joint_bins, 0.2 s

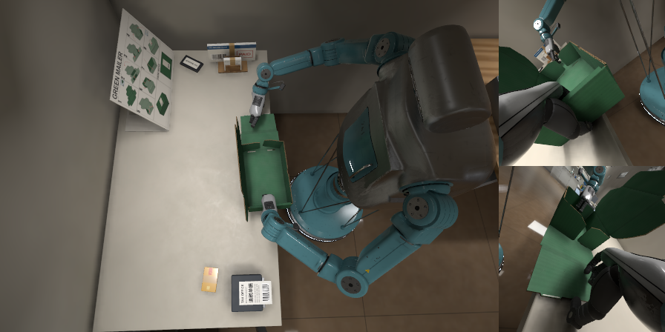R joints 22 39 -29 76 87 -59 -73, 444 -257 6, 5 12 -99, 35 93 13, 33, tips 14 13 108, 16 78 108, 6 44 74. L joints 32 36 -51 89 74 -59 -55, 405 142 15, 0 0 -100, -12 99 0, 8, tips 14 -34 124, 21 -54 123, 4 -59 123. Torso joints 383. Base. Camera 520 364 1218, -3 -32 -95, -100 2 3

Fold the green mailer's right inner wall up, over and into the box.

127 122 135 120 151 116 97 53 129 129 128 128 128 128 128 128 128 128 128 128 128 128 128 128 0 128 128 128 128 128 128 128 128 128 128 128 128 128
